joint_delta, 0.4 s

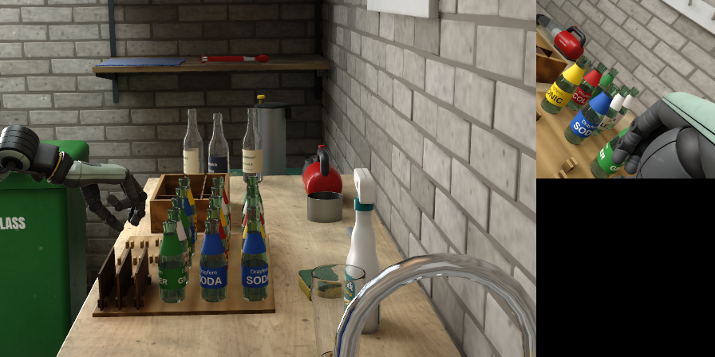R joints 100 -11 126 43 -74 -48, 171 -422 1021, 22 -30 -93, 61 -70 38, 13, tips 19 40 149, 30 72 150, 9 72 150, -13 48 79. Torso joints 770. Base. Camera -1303 -1178 1466, 93 29 -22, 29 -96 -1

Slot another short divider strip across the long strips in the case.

R623480493501558512499t500500500i500501500m500500500r500500500 B500500500
